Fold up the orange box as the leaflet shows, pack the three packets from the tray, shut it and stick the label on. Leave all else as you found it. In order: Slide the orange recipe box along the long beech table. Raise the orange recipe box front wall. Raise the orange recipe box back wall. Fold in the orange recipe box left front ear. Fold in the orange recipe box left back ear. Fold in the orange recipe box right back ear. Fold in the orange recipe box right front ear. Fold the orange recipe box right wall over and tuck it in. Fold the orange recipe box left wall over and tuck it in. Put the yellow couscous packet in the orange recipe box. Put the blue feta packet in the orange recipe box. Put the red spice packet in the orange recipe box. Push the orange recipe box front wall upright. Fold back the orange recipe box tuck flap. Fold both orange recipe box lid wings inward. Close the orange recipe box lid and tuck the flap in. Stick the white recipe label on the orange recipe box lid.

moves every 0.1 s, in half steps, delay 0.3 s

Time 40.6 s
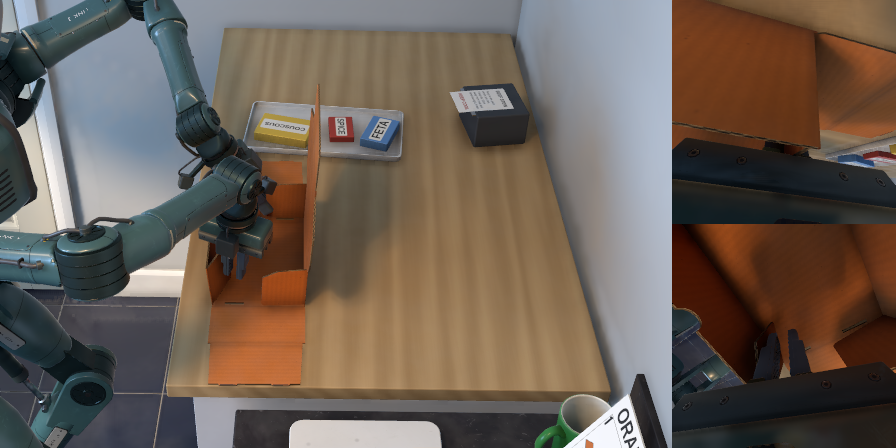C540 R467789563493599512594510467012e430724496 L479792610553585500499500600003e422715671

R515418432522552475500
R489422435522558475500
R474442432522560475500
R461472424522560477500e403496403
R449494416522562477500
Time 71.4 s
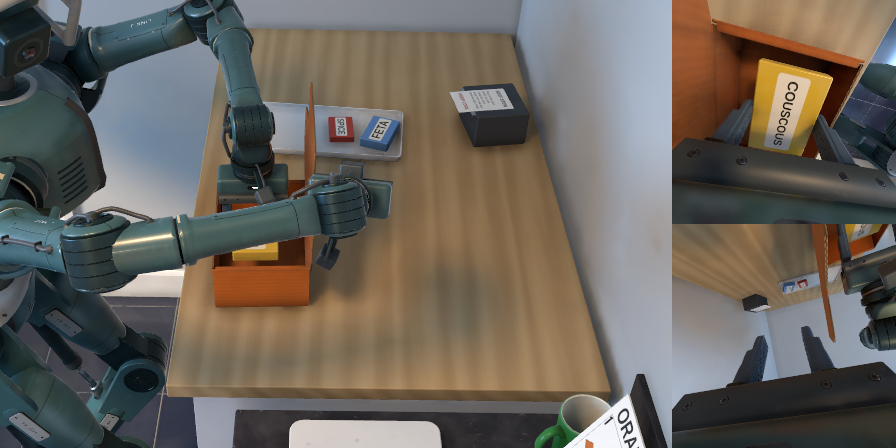C540 R517725542515547587401501516044e436708483 L476775571500600500400500495074e456711643

L500560500
L500540500
L500520500
hold
hold
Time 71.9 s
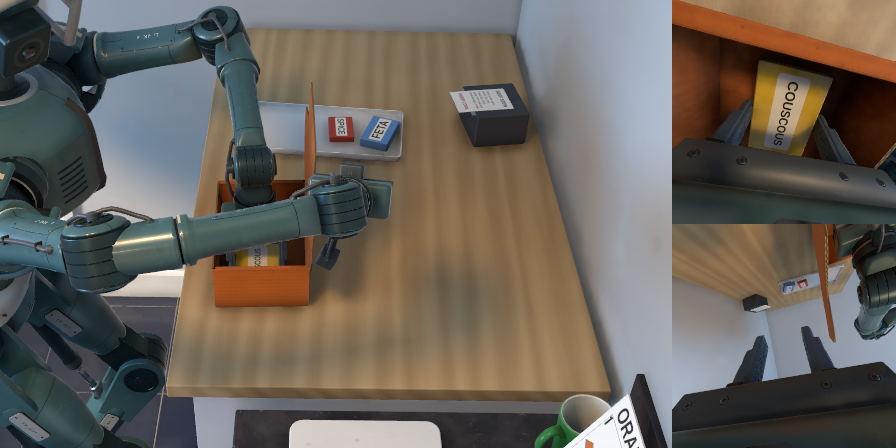C540 R517725542515547587401501516044e436708483 L476795571500600500400500495074e459720642

L500508500500500500512
L500504500
L500494500
L498472500e494478501
L497426505
L497384515
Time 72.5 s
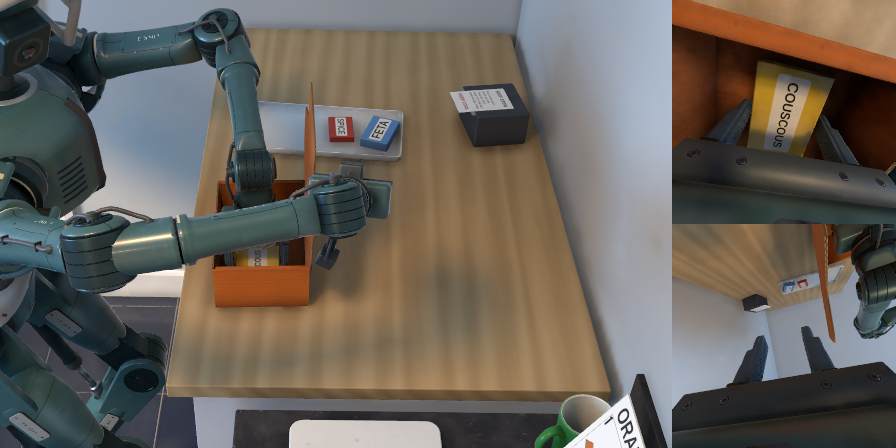C540 R517725543515547587401501516044e436708483 L476796571500600500400500495080e459722642

L493370538498494498500
L490386565498486498500
L491424600496476499500
L492464626495470497500e461474624
L493490640495466497500e451488634
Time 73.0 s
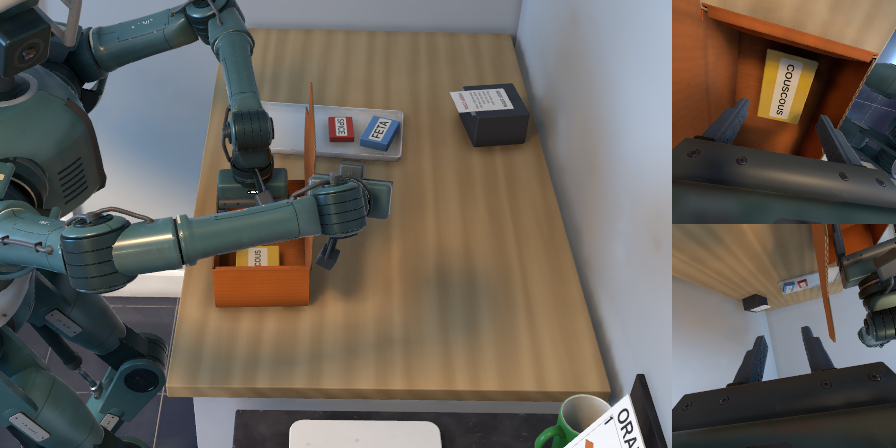C540 R517725542515547587401501516044e436708483 L475775575501600499400501493086e456710647

L494496644495466497500e441502634
L494500644495464495500e432516630
L500502645495464495500e424526621
L519508639493462495500e426534602
L546514630493462497500e442540577
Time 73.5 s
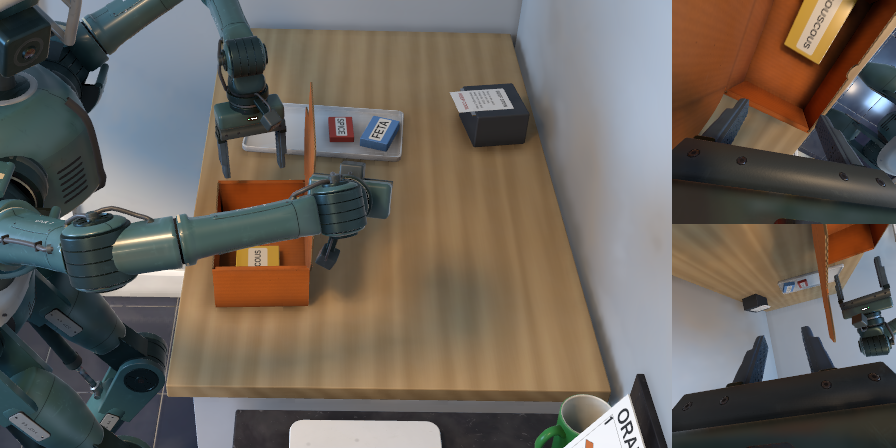C540 R517725542515547587401501516044e436708483 L473764606504600495405503468086e444705679

L577522611495462497500e470534543
L600530594495462497500e497528515
L614532581495464495500e516522497
L617532579495464495500
L617532577495464495500
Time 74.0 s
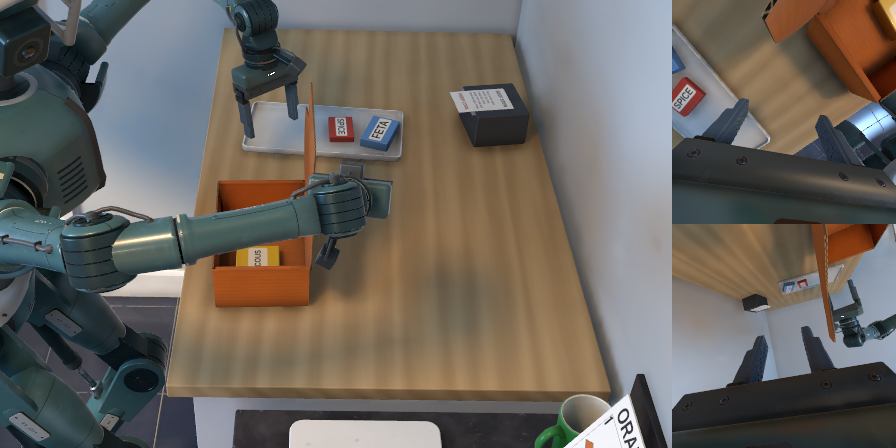C540 R517725543515547587401501516044e436708483 L482767640511599491422503438086e428713703

L617532577495464495500
L619532576495464493500
L614532573495466493500
L591526557497474495500
L563518539499482496500
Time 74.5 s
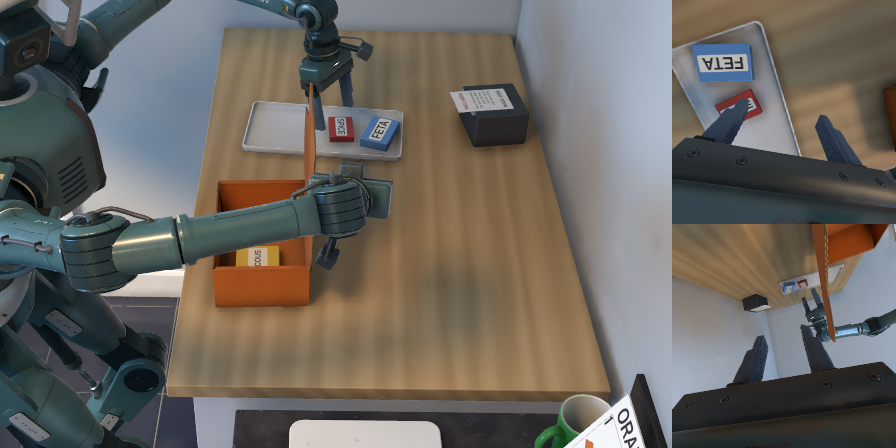C540 R517725542515547587401501516044e436708483 L512775661517598490446501416086e435719699

L532508516500490498500
L513502504
hold
hold
hold
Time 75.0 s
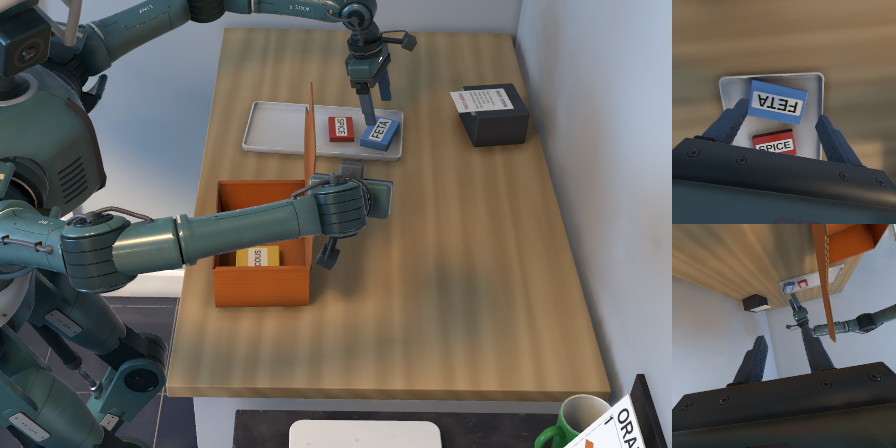C540 R517725542515547587401501516044e436708483 L532780674522597491465500406086e446725690

hold
L502534508500498500522
L501566514
L501576514
L501560506
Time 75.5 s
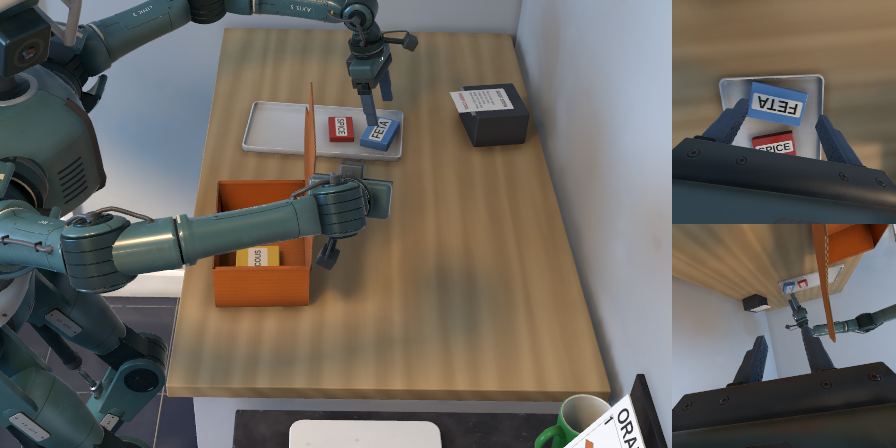C540 R517725542515547587401501516044e436708483 L533780674522597491465500406086e446725689

L500532500
L500512498
hold
hold
L500498500500500500479
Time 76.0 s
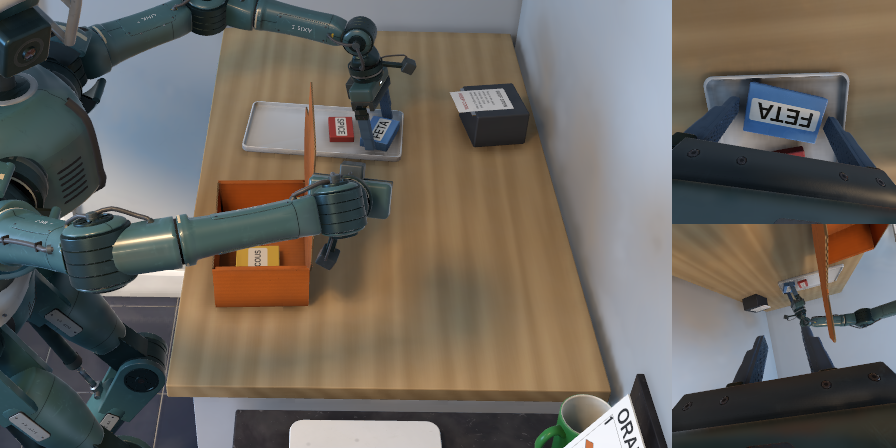C540 R517725542515547587401501516044e436708483 L533794676522597492466500406108e447732690

hold
L500496500
L500490500
L501460496e497474496
L500432492
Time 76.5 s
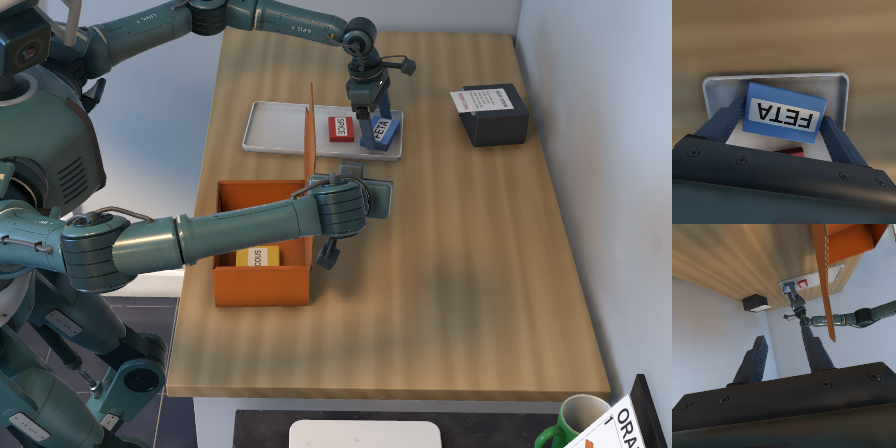C540 R517725542515547587401501516044e436708483 L533795676522597492466500406091e447732690

L500444492
L500478498
hold
hold
L480458471500498498500
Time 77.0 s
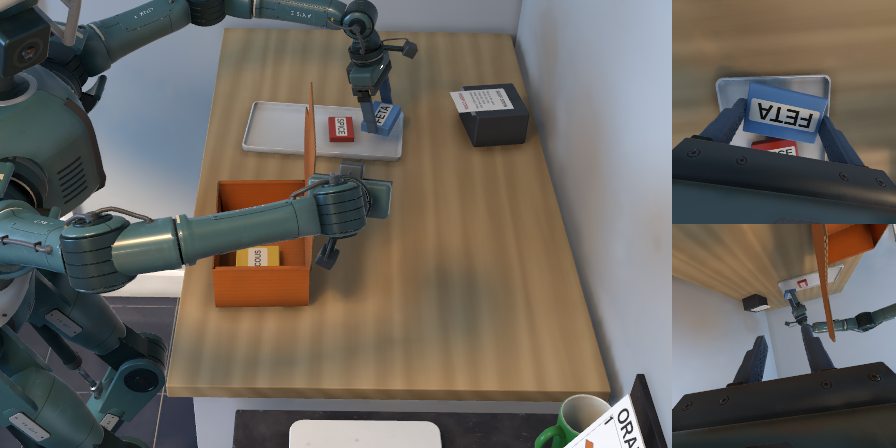C540 R517725542515547587401501516044e436708483 L533784675523597492466500406089e446727689

L459422445500494498500
L429426430500492498500
L405462433500490500500
L391480432500488500500
L382482428500488500500e448472537
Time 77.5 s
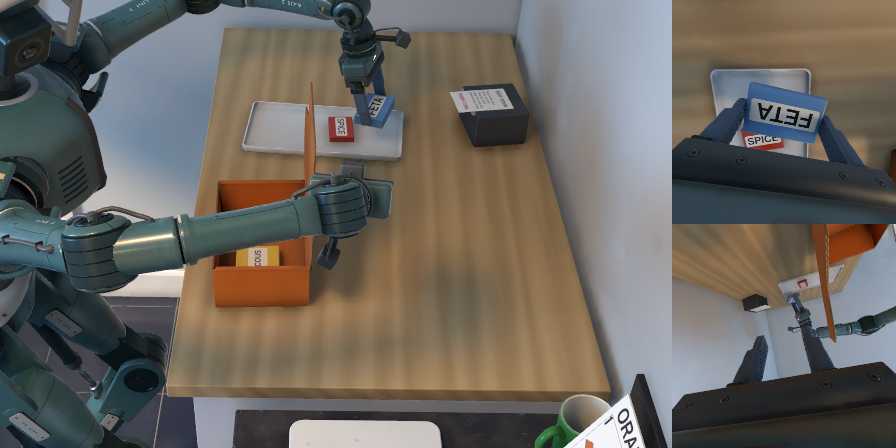C540 R517725542514547587401501516044e436708483 L527774668524597492469500405089e443722692

L379482424500488502500e454472527
L379484424498488502500e463474518
L383486421498488502500
L385486415498486500500
L410486395498486500500
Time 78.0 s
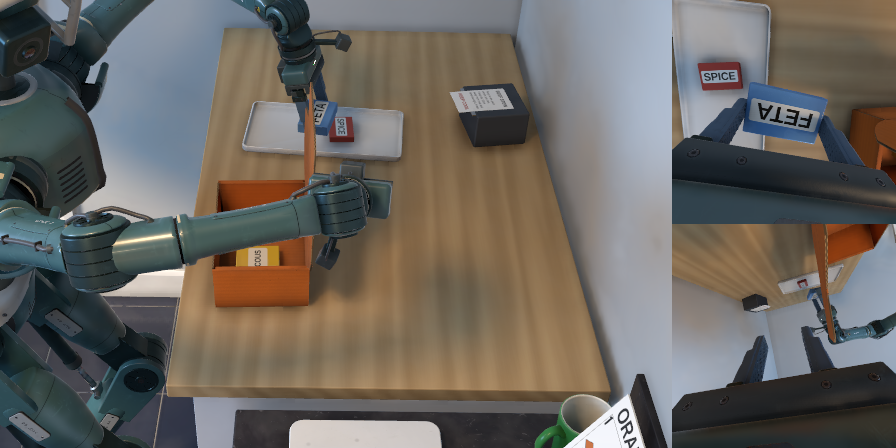C540 R517725542514547587401501516044e436707483 L498769649524597495479501402089e430713702

L441492377498486502500e547448428
L473498361500488502500e569444395
L494500354500488502500e573454375
L504502353498488500500e567468366
L506504354498488500500e554480361
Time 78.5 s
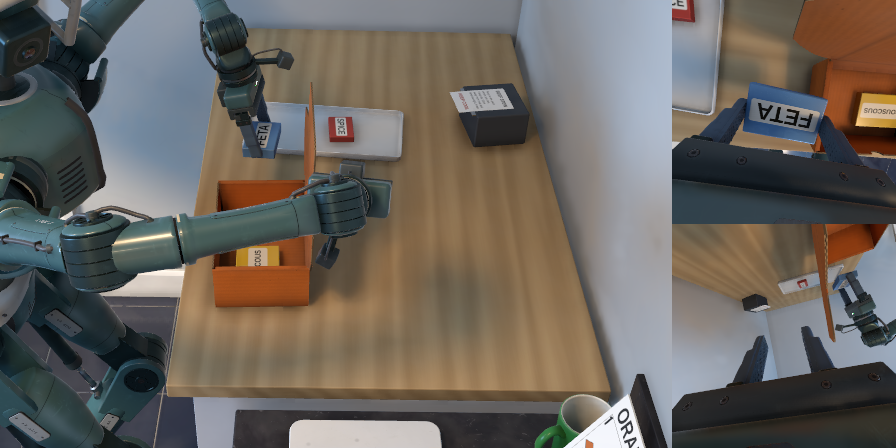C540 R517725543515547587401501516044e436708483 L475766623525597498491500400089e431704696

L508502356498488500500e542490361
L509504358498490500500e534500361
L506518397498492500500e521510400
L502536447
L501532485
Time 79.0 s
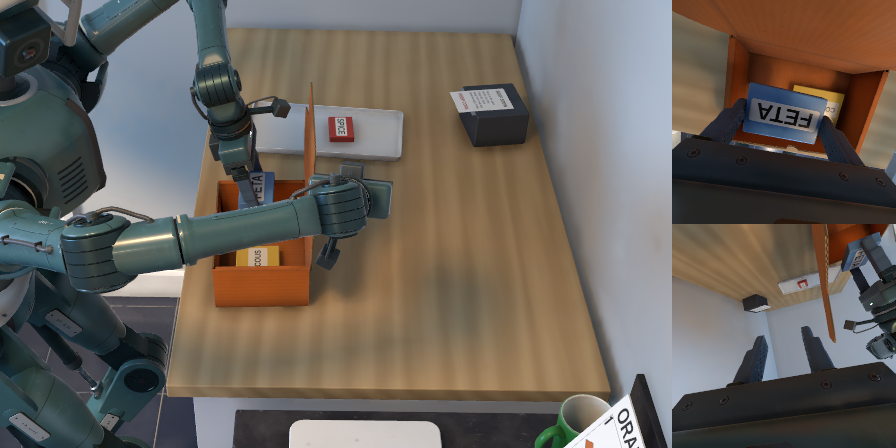C540 R517725543515547587401501516044e436708483 L475766589524597501501501400089e446696660

L502514498
hold
hold
L501510506
L502526510
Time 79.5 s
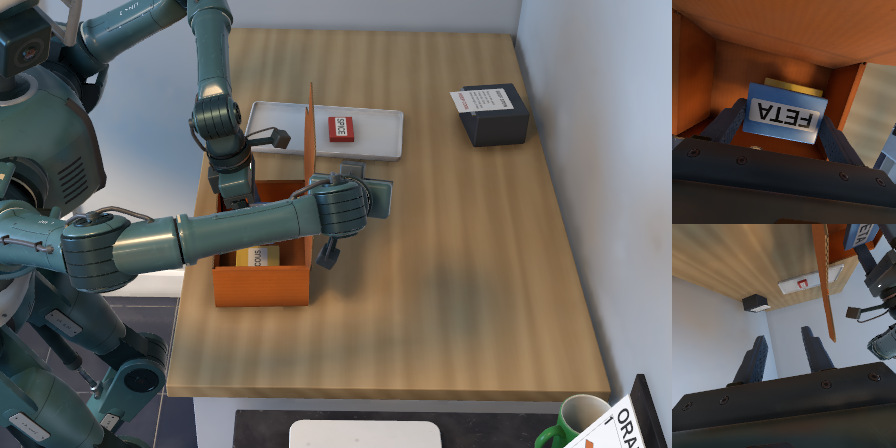C540 R517725543515547587401501516044e436708483 L476772575524597502505500400089e450699646

L502554508
L500574502
L500578498
L500564498
L498546500
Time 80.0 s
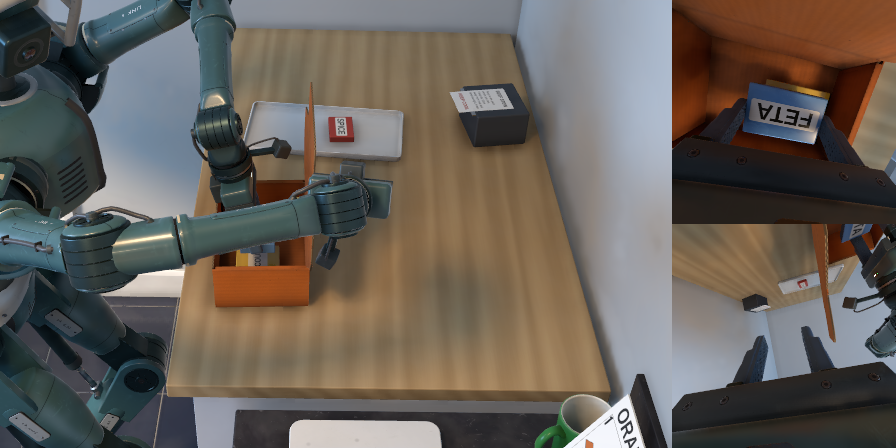C540 R517725543515547587401501516044e436708483 L476778577524597501505500400089e451701646

L498530500
L498522500500500500497
hold
hold
hold
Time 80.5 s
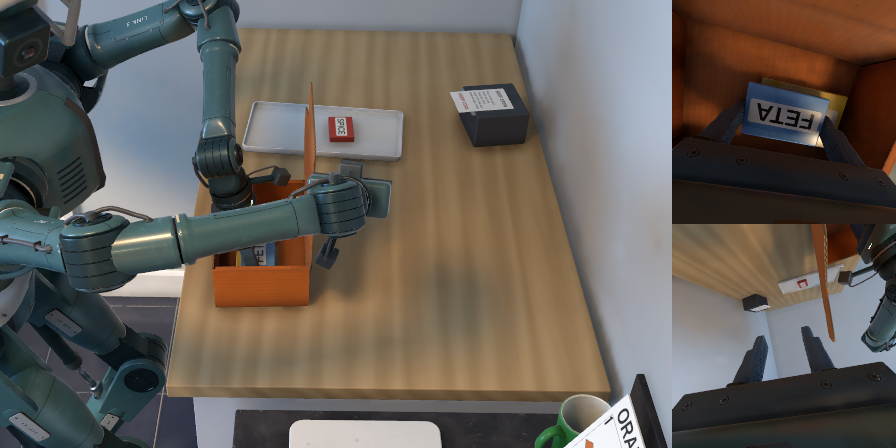C540 R517725543515547587401501516044e436708483 L476792576525597501505500400090e454707644

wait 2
L500514500502500502512
L500510500
L500502500
L498484500
L495434507
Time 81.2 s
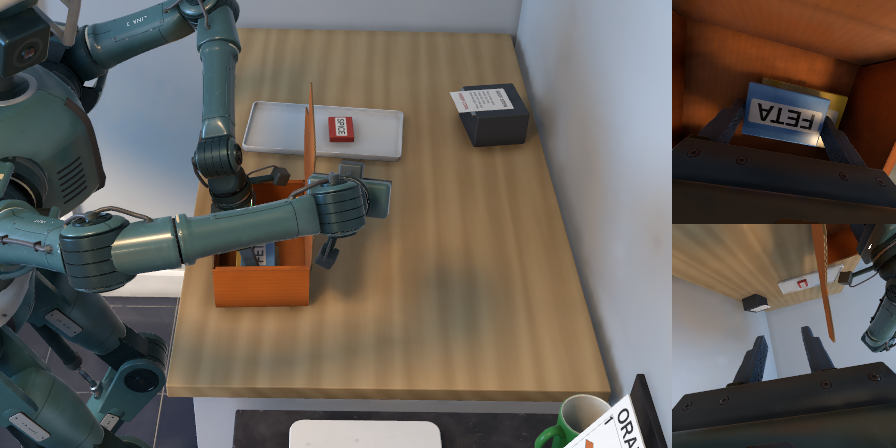C540 R517725543515547587401501516044e436708483 L476792577525597501505499400097e454707644

L494388524
L492386561500500502500e463444572
L492416595499500506500e463460601
L493454622500500508500
L493482638502500508500
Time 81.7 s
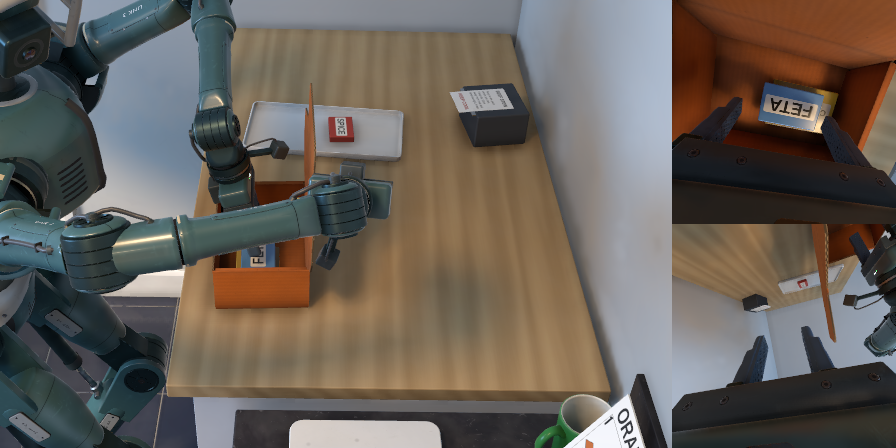C540 R517725542515547587401501516044e436708483 L475776580525597501505500400101e451702648

L492498646502500508500
L494500646502500508500
L502504644502500510500e435536615
L516508642500500510500e435542596
L539520635500500510500e452546575
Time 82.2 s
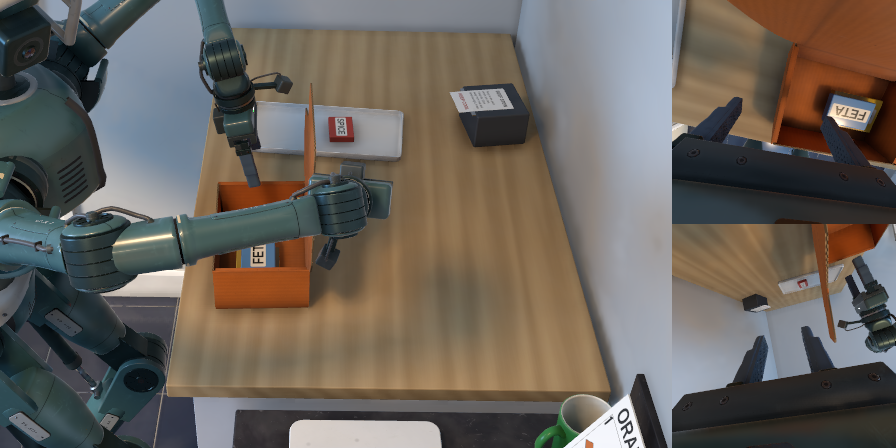C540 R517725542515547587401501516044e436707483 L473767613518598501505500400101e441699679

L563530624502500510500
L581536610502500510500
L590538605502500510500
L594540604502500510500
L593542602502500508500
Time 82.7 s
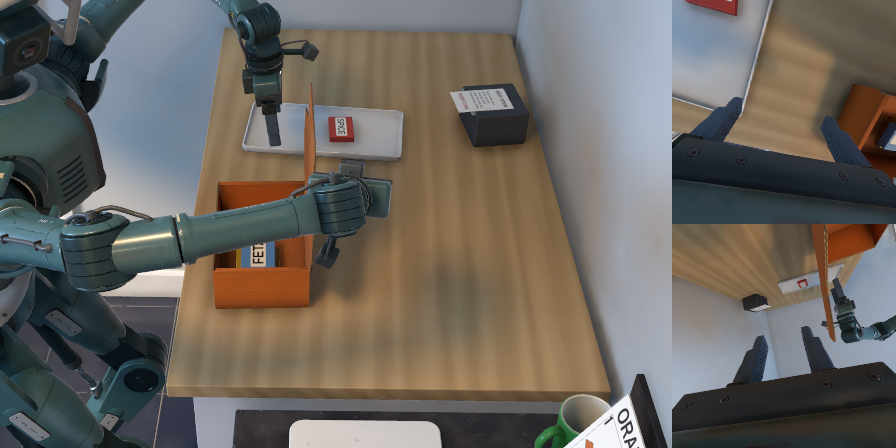C540 R517724543515547587401501516044e436707483 L481771644511599500504499400101e427710702

L595542601502500508500
L590538594502502508500
L559524560
L525510526500500500500
L507502505
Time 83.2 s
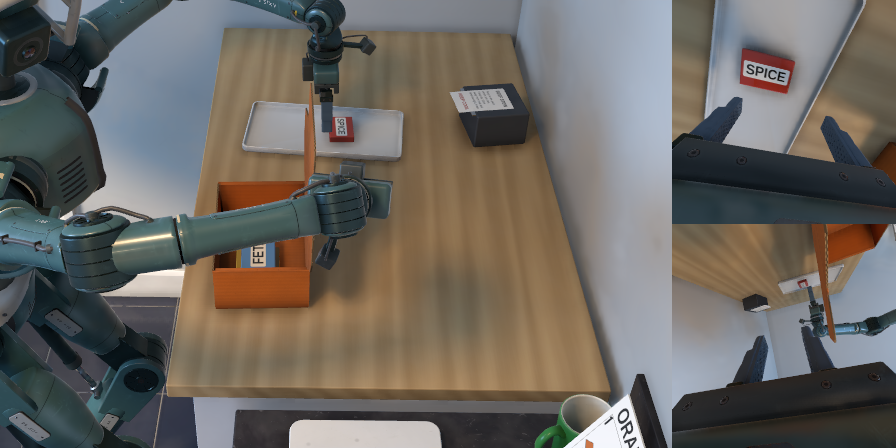C540 R517725542515547587401501516044e436707483 L507782674501600500504500400101e435719700

hold
L502502500502500500500
hold
L500504500500500500492
L496534503
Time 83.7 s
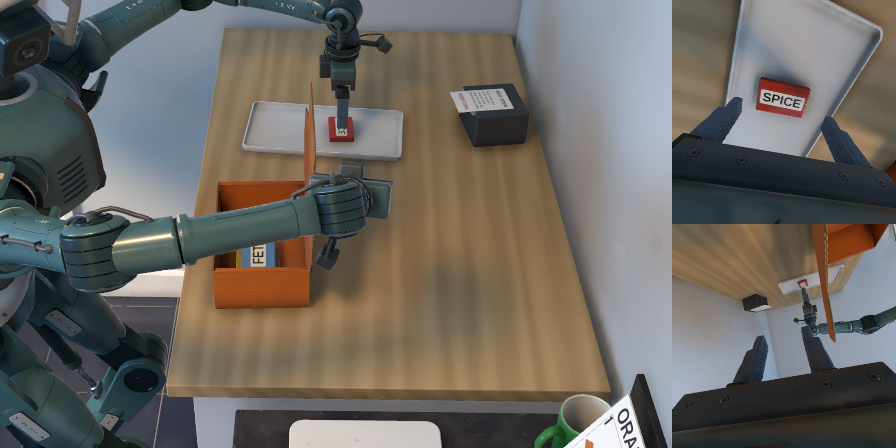C540 R517725542515547587401501516044e436707483 L513784679500600499504499400101e440722696

L493564507e499518506
L493570507
L498552502
L500528500
hold
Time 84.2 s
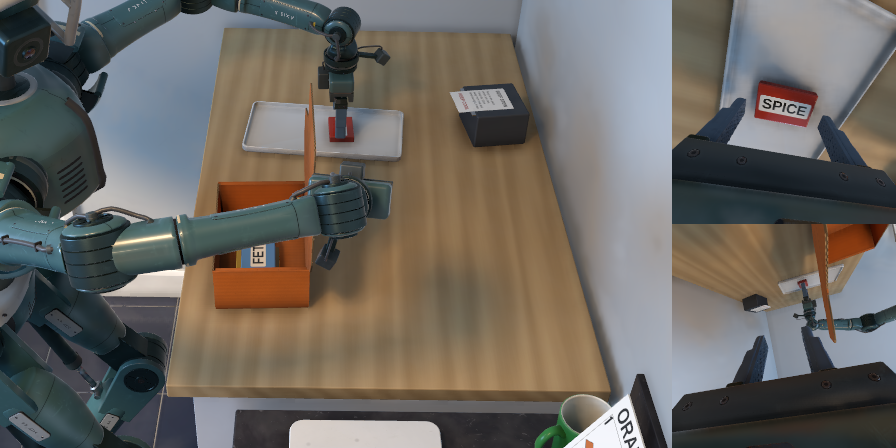C540 R517725543515547587401501516044e436708483 L512793680500600500504500400093e440724697

L500510500
hold
L500508500502498500480
L500502500
L500498502
L500496502
hold
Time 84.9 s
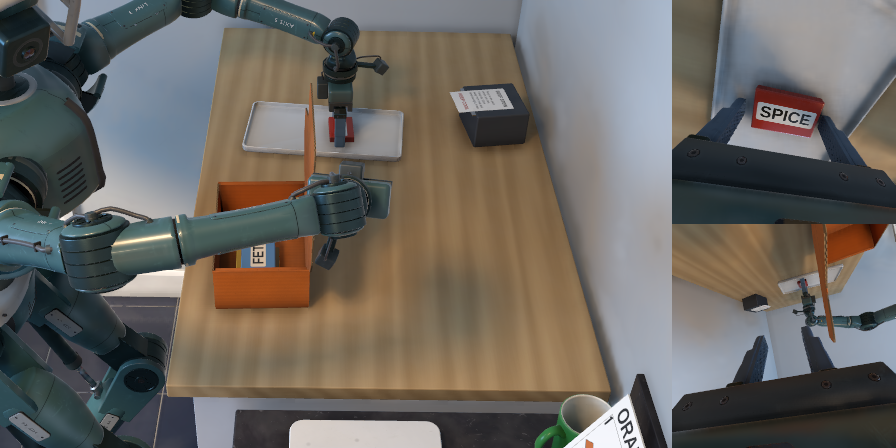C540 R517725542515547587401501516044e436708483 L512797680500600499504499400091e440726697

L502496500500500500497
L502492500
L501464496
L500434492
L498446492
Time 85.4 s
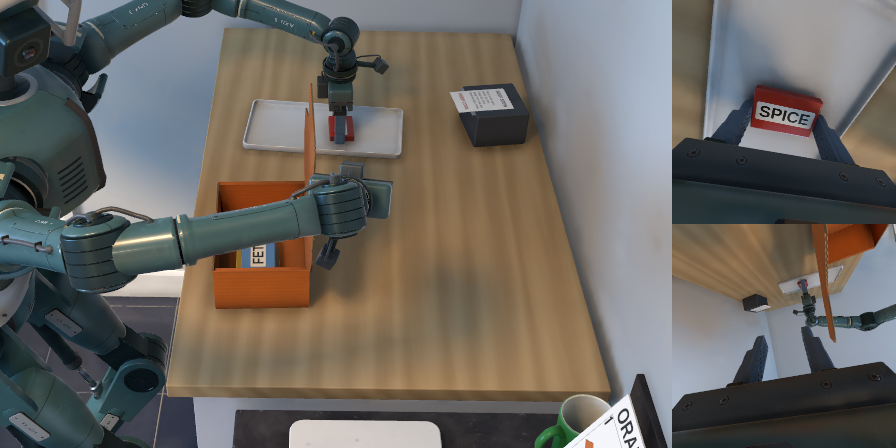C540 R517725542515547587401501516044e436708483 L512796680500600500504500400074e440726697

hold
hold
hold
hold
hold
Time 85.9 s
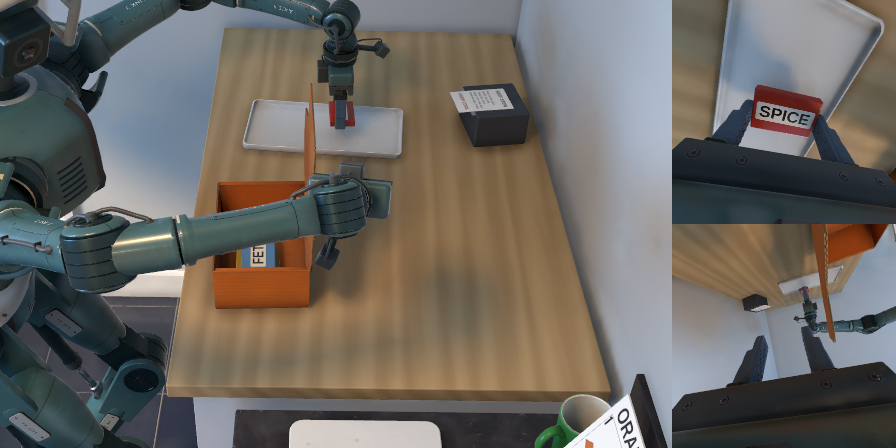C540 R517725542515547587401501516044e436708483 L512786679500600500504500400074e439722697

L486458470500510500500
L466420440500522500500
L435424417500536500500
L411456410500548500500e463468521
L400474408500554502500
L397476404500556502500
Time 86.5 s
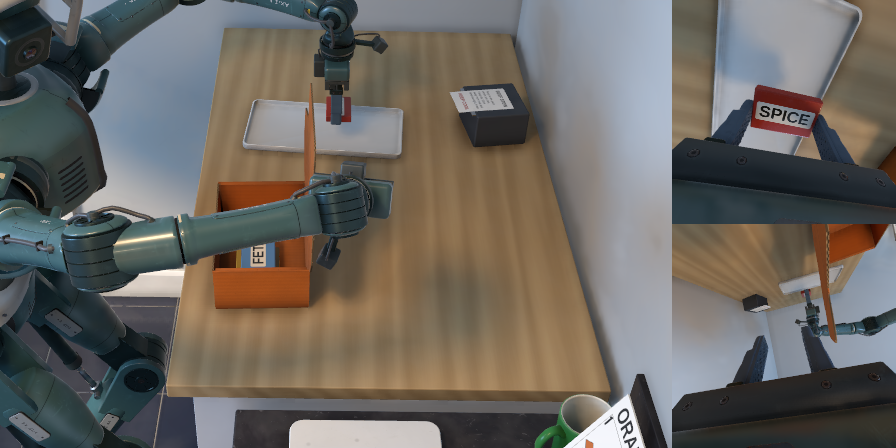C540 R517725543514547587401501516044e436708483 L509778673500600500497500400074e437719697

L395478402500558502500
L399480402500558500500
L415482390498564500500e513474475
L435486376498570502500
L471492365500574502500
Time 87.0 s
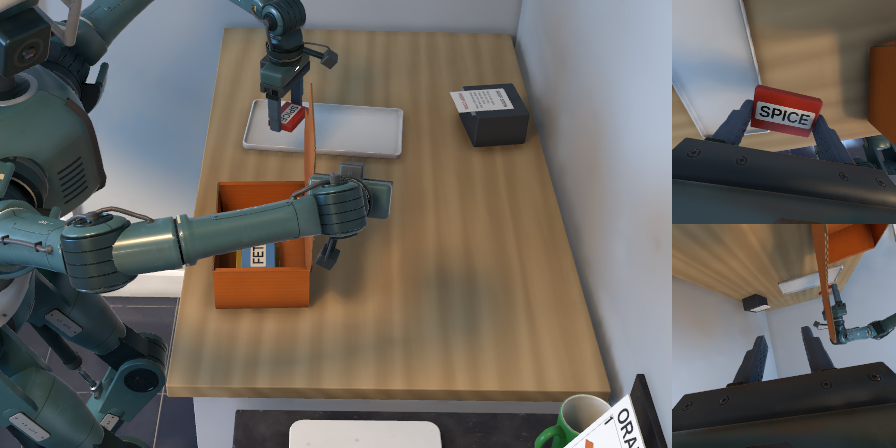C540 R517725542514547587401501516044e436708483 L483770649500600501451501413074e430712702

L501500359500576502500
L518504356498578502500e577492383
L524508363498574502500
L518524405500550500500
L511540451500526498500
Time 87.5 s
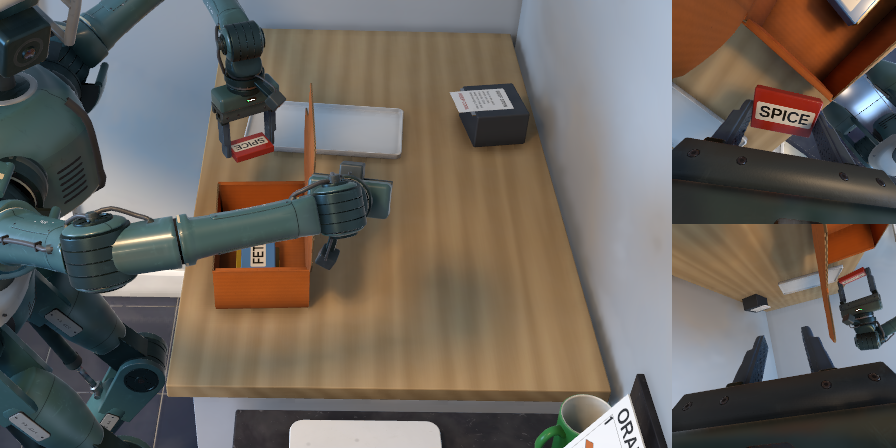C540 R517725542515547587401501516044e436708483 L470766618501600501409501458074e441706686

L505532485
L504512497498502500500
L500502500
hold
L500502500
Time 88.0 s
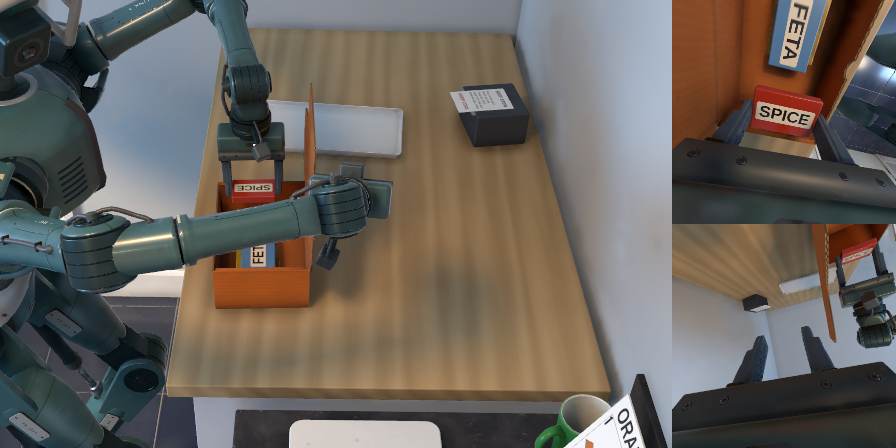C540 R517725543515547587401501516044e436708483 L474772597500600501400500495074e451709668

L503512493
L504526489
L502554491
L501576496
L500588500
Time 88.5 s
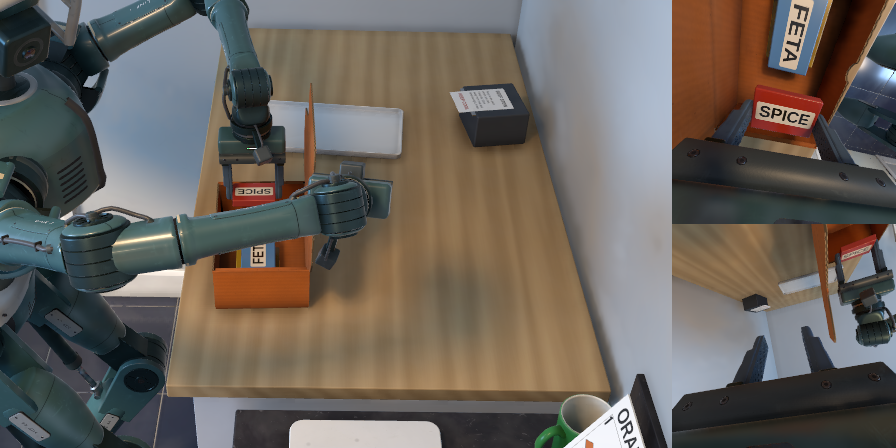C540 R517725543515547587401501516044e436708483 L474774596500600500400500495074e452710668

L500582500e513532493
L500558500
L500532500
L500520500
L500518500
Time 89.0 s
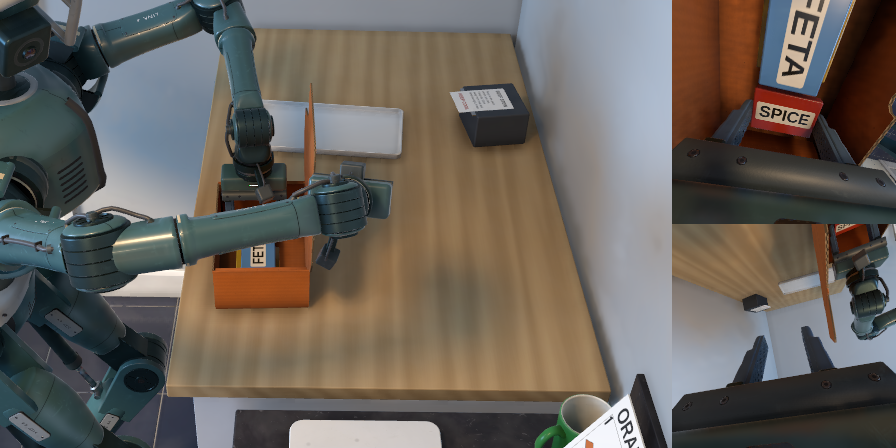C540 R517725543515547587401501516044e436707483 L474794595500600500400500495074e455718666

L500512500
hold
hold
L500510500500498498512
L500506500
L500498500
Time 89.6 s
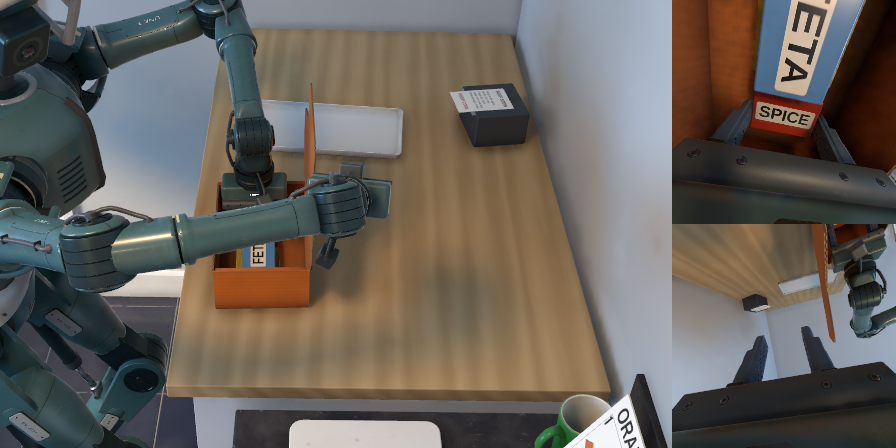C540 R517725543515547587401501516044e436707483 L474797595499600500400499495074e456720665

L496482499
L496440499
L496402499
L494388491
L491396475
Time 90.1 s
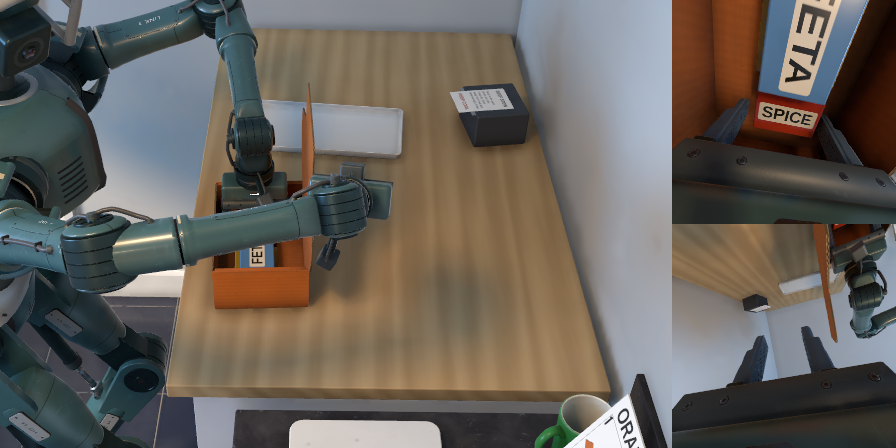C540 R517725542515547587401501516044e436708483 L474796595500600500400500495086e456719665

L482418442e494456450
L478444419e500466427
L482472438e501482445
L493490477
hold
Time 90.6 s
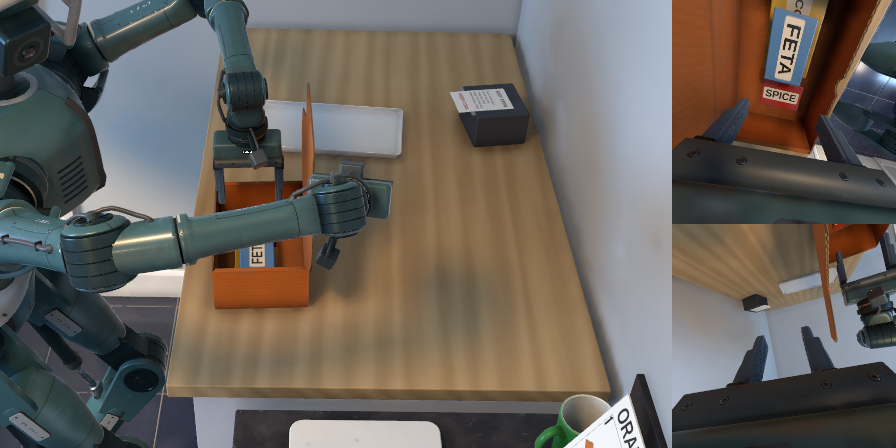C540 R517725543515547587401501516044e436707483 L472771590500600500400500494086e453708662

hold
hold
hold
B496498501
B485492504
